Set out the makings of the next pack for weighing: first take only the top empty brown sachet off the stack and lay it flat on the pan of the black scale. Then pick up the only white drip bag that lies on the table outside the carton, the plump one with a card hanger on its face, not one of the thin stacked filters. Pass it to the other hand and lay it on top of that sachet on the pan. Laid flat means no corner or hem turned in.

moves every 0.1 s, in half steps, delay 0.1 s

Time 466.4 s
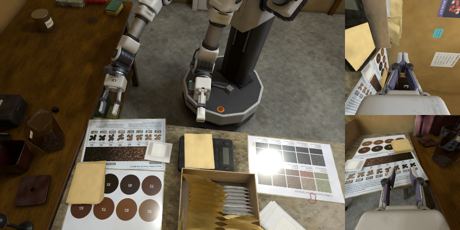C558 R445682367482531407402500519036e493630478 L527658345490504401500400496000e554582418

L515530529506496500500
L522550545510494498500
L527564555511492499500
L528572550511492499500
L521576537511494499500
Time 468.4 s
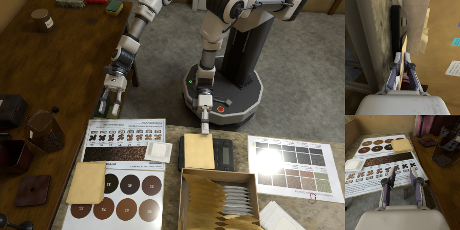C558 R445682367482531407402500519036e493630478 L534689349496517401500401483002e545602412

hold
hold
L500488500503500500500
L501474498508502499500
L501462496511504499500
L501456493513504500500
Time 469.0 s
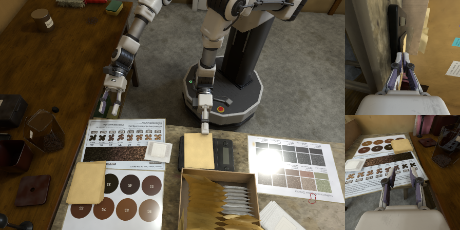C558 R445682367482531407402500519036e493630478 L534687348496519402499402481001e547599412

L501456490514502499500
L500460487517504499500
L502472489514504499500
L502494494508504499500
L502514501503504500500
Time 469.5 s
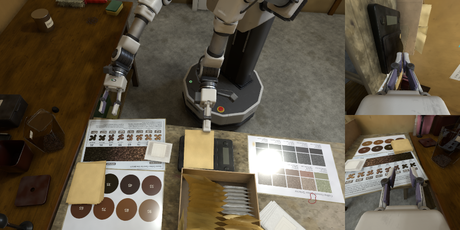C558 R445682367482531407402500519036e493630478 L534677345493532406498405468001e557585411

L502522504500504500500
L503524505500504500500
L502522504
L500516503500500500514
hold
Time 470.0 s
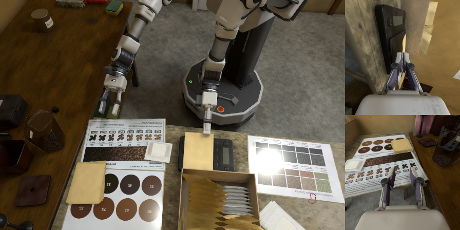C558 R445682367482531407402500519036e493630478 L534683345490533406497406467001e556588408

hold
hold
L502496501504500498500
L502496501511500499500
L500498503518500500500
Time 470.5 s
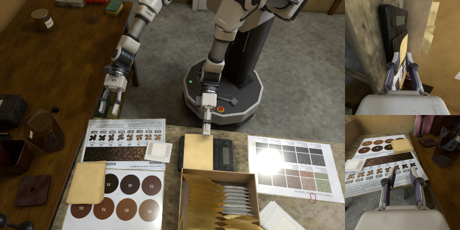C558 R445682367482531407402500519036e493630478 L534684345490534407496406466016e556589408

L502498504524500497500
L502496507524500497500
L501496514520500499500
L502496523514500499500
L502492531
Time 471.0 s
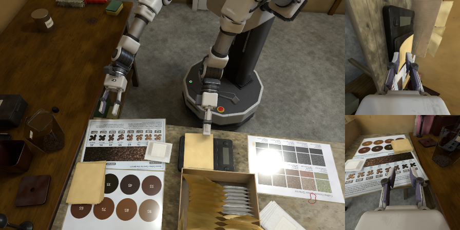C558 R445682367482531407402500519036e493630478 L534684346491551414495414449016e562582408

L504484532
L504474530
L502474523497500500500
L502484513
hold
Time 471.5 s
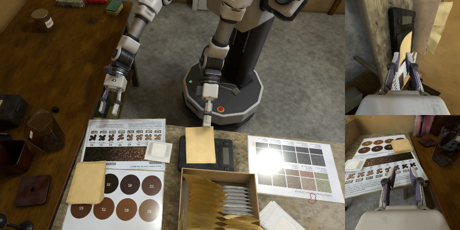C558 R445682367482531407402500519036e493630478 L535680353491553416495415447016e561576415

hold
hold
L500498503
L499498504500500500484
L498502511494500500500
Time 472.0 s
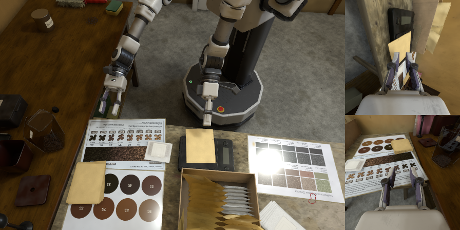C558 R445682367482531407402500519036e493630478 L535679353491552415495415448016e561576416

L496508520486498501500
L492516530476498503500
L487522534469496502500
L486532525466496502500
L487538512466498502500
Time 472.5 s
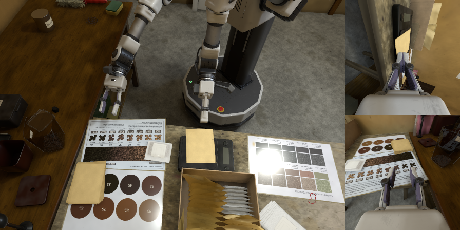C558 R445682367482531407402500519036e493630478 L533683359492536407497407464000e549584423

L487534500470498504500
L490526494479498503500
L495514488489500501500
L499504480
L498498477
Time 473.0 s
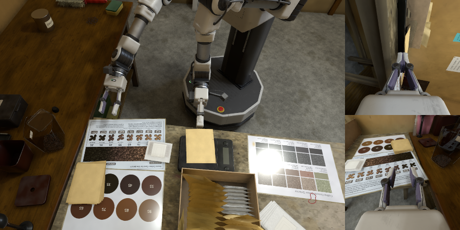C558 R445682367482531407402500519036e493630478 L530690357493519402499402482000e539602422

L497498479
L497498482500502500500
L499496480
L499496480
L499496483500502500500
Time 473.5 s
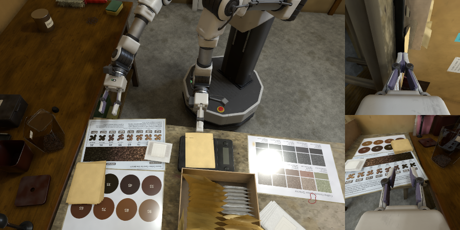C558 R445682367482531407402500519036e493630478 L529690351492519402498402481000e543603416

L499498492
L500496497
hold
hold
hold
R503514503 L498490517
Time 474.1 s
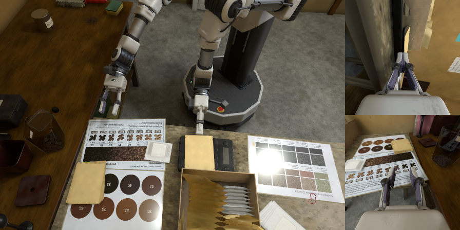C558 R445682367482531407402500519036e493630478 L529690349492519402498402481000e544602413

R504530501 L494480529504502501500
R503540500 L473458525511504499500
R502540501499500502500 L454444508521506497500
R503534503 L432454484524506497500
R503528503 L419476462524506497500
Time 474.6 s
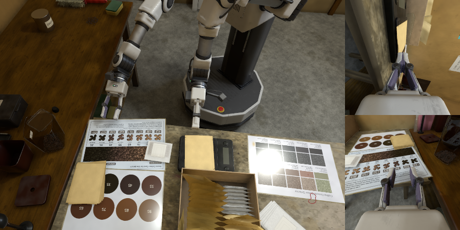C558 R445690366482531407402499519036e493640479 L524683353489526404497404474000e545593421

R503522503 L414494447521508497500
R503516505 L415504442518508497500
R505512507502500501500 L418510448514506499500
L423516455511504499500
L438516468506504500500
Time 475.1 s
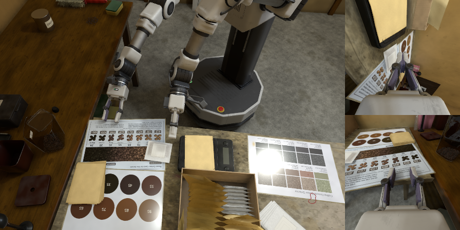C558 R445693366482529406402499519036e493647479 L503681340486543411493410458000e546594416

L457514479
L478508489
R505512507
hold
hold
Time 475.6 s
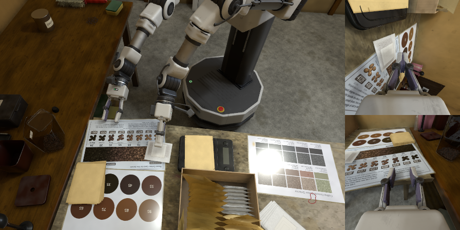C558 R445693366482529406402500519036e493648479 L493684335485545412492411455000e544601414

hold
hold
hold
L500502500
hold
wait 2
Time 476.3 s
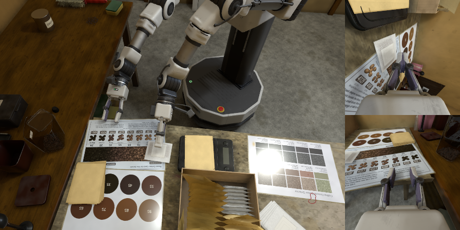C558 R445693366482529406402500519036e493648479 L493684334484545412492411456000e544602414

L498518496
L499536492
L499538492
L501526496
L501514498
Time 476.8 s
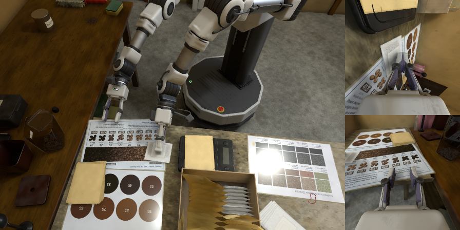C558 R445693366482529406402500519036e493648479 L493690333484545412492411456000e543606412

hold
hold
L499500502
L499502502
hold
L500502500
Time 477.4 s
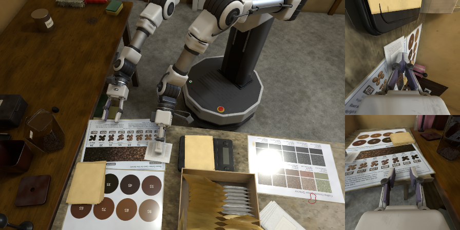C558 R445693366482529406402500519036e493648479 L493692333484545412492411456000e543608411

hold
hold
hold
L502502501
hold
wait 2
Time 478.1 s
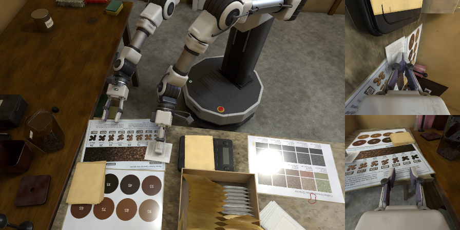C558 R445693366482529406402500519036e493648479 L493693333484545412492411456000e543609411

L500502500
hold
L500502500
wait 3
L493500515500504500500
L485500527500508500500
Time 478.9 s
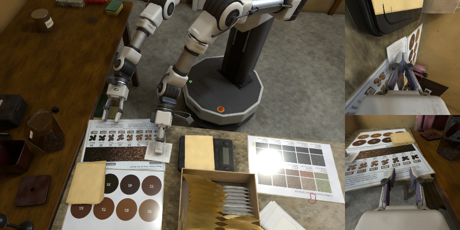C558 R445693366482529406402500519036e493648479 L493693333484545412492411456000e543609411

L480500535500510500500
L479500537500510500500
L479502537500510500500
L479502537500510500500
L479502537500512500500
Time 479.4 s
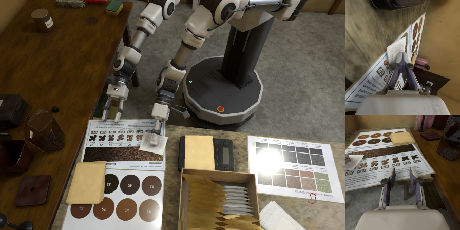C558 R445693366482529406402500519036e493648479 L487693342477545414489410457000e541607416

L479500537500512500500
L477500536500512500500
L477500536501510498500
L479500537501510498500
L479500537500510500500
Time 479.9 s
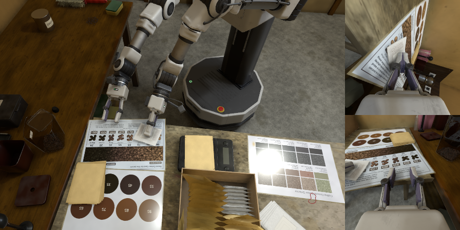C558 R445693366482529406402500519036e493648479 L481693351468545416484411458000e538606422

L479502537502512501500
L479502537502512501500
L479500537500512500500
L479500537500510500500
L481500531500510500500
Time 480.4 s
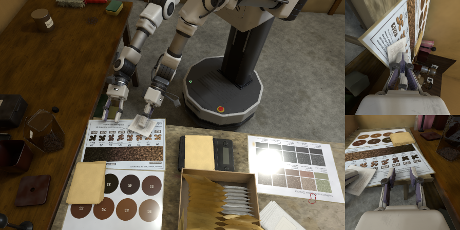C558 R445693366482529406402500519036e493648479 L476693361460544420480410460000e535604428

L483500525500508500500
L491500513
L498500506
hold
hold
